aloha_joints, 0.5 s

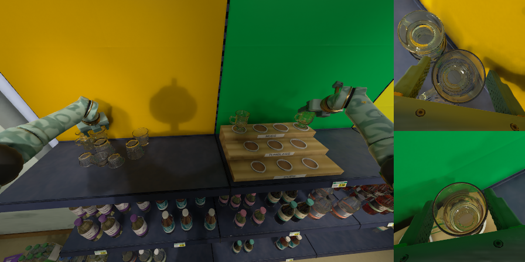R joints 67 50 -36 47 -146 63 -15, 651 -605 182, 73 -22 -65, -27 -96 1, 67. L joints 81 36 -81 44 -147 76 34, 668 468 97, 43 38 -82, 65 -76 -1, 78. Torso joints 647. Base. Camera 100 -6 500, 80 -5 -60, -6 -100 0
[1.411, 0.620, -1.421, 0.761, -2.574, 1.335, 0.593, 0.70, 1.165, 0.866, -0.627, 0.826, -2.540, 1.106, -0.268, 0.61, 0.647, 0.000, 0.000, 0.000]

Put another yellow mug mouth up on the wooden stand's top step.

[1.412, 0.630, -1.422, 0.779, -2.578, 1.339, 0.602, 0.52, 1.162, 0.874, -0.628, 0.841, -2.541, 1.115, -0.264, 0.75, 0.647, 0.000, 0.000, 0.000]
